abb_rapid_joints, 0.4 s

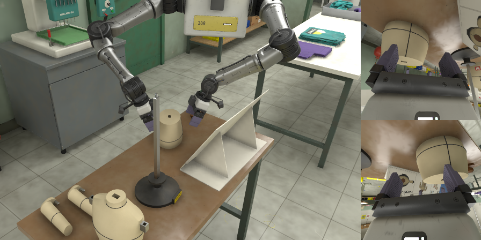R joints 62 52 -92 92 94 -56 -67, 486 -254 140, -7 39 -92, -98 -18 0, 94. L joints 81 8 -122 95 67 -36 20, 433 -83 140, 7 -39 -92, 98 18 0, 94. Torso joints 413. Base. Camera 1651 -79 877, -85 -4 -53, -6 100 3
T_ROB_R: MoveAbsJ [62.4,51.9,-91.8,92.5,94.0,-56.4,-66.7], vmax, fine, tool0;
T_ROB_R: g_MoveTo 94.0;
T_ROB_L: MoveAbsJ [80.8,7.8,-121.6,94.8,67.1,-36.4,20.1], vmax, fine, tool0;
T_ROB_L: g_MoveTo 94.0;
Set_torso [412.9];
Set_base [0.0,0.0,0.0];

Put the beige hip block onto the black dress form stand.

T_ROB_R: MoveAbsJ [60.5,57.6,-92.4,100.9,89.6,-53.1,-59.9], vmax, fine, tool0;
T_ROB_L: MoveAbsJ [81.3,7.2,-121.1,98.6,65.2,-38.0,21.4], vmax, fine, tool0;
